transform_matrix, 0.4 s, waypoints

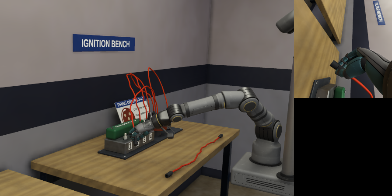R 549 415 136, 61 -26 -75, 57 80 18, 12, tips 13 26 105, 18 51 106, 3 51 106. Base. Camera -188 1631 556, 48 -86 -16, -87 -50 3
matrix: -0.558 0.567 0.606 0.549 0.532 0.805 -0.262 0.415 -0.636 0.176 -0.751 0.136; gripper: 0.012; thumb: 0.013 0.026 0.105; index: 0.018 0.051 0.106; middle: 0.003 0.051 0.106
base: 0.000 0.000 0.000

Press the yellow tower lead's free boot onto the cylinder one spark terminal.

matrix: -0.452 0.408 0.793 0.645 0.243 0.912 -0.331 0.326 -0.858 0.044 -0.511 0.158; gripper: 0.000; thumb: 0.015 0.048 0.097; index: 0.017 0.038 0.101; middle: 0.003 0.044 0.103
